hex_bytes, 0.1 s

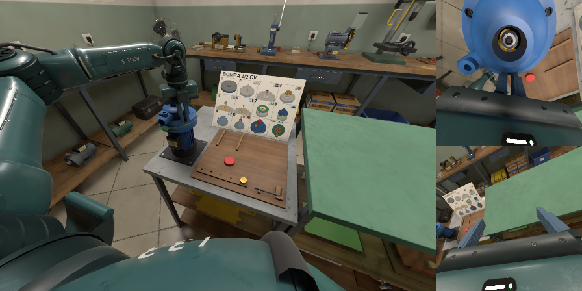R 535 14 -84, 26 50 82, 92 14 -38, 110. L -124 286 464, 1 100 0, 90 -1 43, 9. Base. Head 20 42. Camera 497, 0 68 74, 100 0 0

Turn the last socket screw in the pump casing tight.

800800800800800800000800800800800800800FFF800800800800800
